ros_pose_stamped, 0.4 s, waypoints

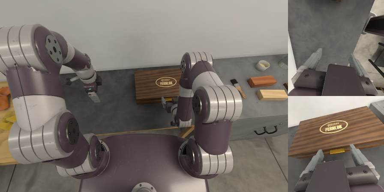R 407 -163 105, 81 7 -58, 8 -100 -1, 88. L 383 244 224, 1 0 -100, -99 -11 -1, 90. Base. Head 0 60. Camera 9 0 839, 50 0 -87, 0 -100 0
right_pose: {position: {x: 0.4071, y: -0.1628, z: 0.1053}, orientation: {x: -0.888, y: -0.035, z: -0.457, w: 0.024}}
right_gripper: {position: 0.0878}
left_pose: {position: {x: 0.3831, y: 0.2441, z: 0.2243}, orientation: {x: -0.744, y: 0.668, z: -0.003, w: 0.005}}
left_gripper: {position: 0.0896}
base: {forward: 0.0000, left: 0.0000, turn_left: 0.000}
head: {pan: -0.001, tilt: 1.051}

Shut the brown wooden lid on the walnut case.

right_pose: {position: {x: 0.4052, y: -0.1650, z: 0.1571}, orientation: {x: -0.929, y: -0.037, z: -0.369, w: 0.020}}
right_gripper: {position: 0.0913}
left_pose: {position: {x: 0.3829, y: 0.2441, z: 0.2245}, orientation: {x: -0.744, y: 0.668, z: -0.004, w: 0.006}}
base: {forward: 0.0000, left: 0.0001, turn_left: 0.000}
